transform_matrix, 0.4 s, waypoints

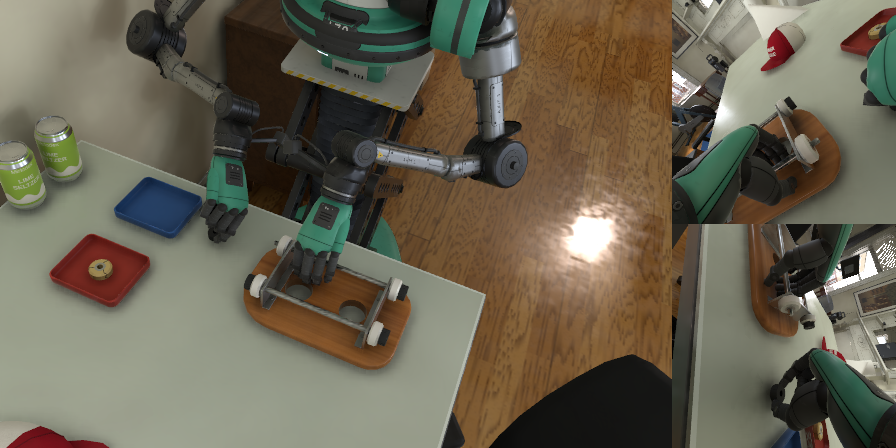R 436 -86 22, 34 -30 -89, 71 71 2, 9, tips 15 30 124, 16 64 125, 7 44 65, -10 41 58, -21 40 52. L 440 102 33, 0 -1 -100, -100 0 0, 22, tips 15 -29 125, 20 -66 125, 3 -65 125, -12 -66 122, -28 -68 109. Camera 1058 320 837, -66 -19 -73, -38 92 10
right matrix: -0.625 0.705 0.335 0.436 0.637 0.709 -0.302 -0.086 -0.451 0.025 -0.892 0.022; gripper: 0.009; thumb: 0.015 0.030 0.124; index: 0.016 0.064 0.125; middle: 0.007 0.044 0.065; ring: -0.010 0.041 0.058; little: -0.021 0.040 0.052
left matrix: -0.001 -1.000 0.002 0.440 -1.000 0.001 -0.015 0.102 0.015 -0.002 -1.000 0.033; gripper: 0.022; thumb: 0.015 -0.029 0.125; index: 0.020 -0.066 0.125; middle: 0.003 -0.065 0.125; ring: -0.012 -0.066 0.122; little: -0.028 -0.068 0.109

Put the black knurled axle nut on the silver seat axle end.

right matrix: -0.573 0.798 0.187 0.438 0.812 0.584 -0.007 -0.082 -0.115 0.148 -0.982 0.054; gripper: 0.000; thumb: 0.017 0.049 0.117; index: 0.018 0.046 0.119; middle: 0.007 0.045 0.063; ring: -0.011 0.042 0.057; little: -0.021 0.041 0.051
left matrix: 0.000 -1.000 -0.006 0.437 -1.000 0.000 -0.008 0.104 0.008 0.006 -1.000 0.016; gripper: 0.032; thumb: 0.016 -0.020 0.126; index: 0.021 -0.066 0.125; middle: 0.004 -0.066 0.125
